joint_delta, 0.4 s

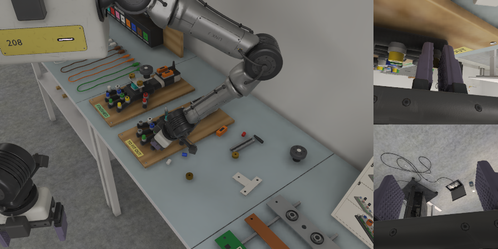R joints 69 13 -76 89 69 -98 72, 518 13 336, 0 0 -100, 0 100 0, 94. L joints 23 65 -113 116 47 -24 -68, 12 263 49, -35 -45 -82, 79 -62 0, 11. Torso joints 543. Base. Camera 936 260 958, -74 8 -67, 12 99 -1

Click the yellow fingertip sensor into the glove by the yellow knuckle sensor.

L501501500501501500499515 B500500500
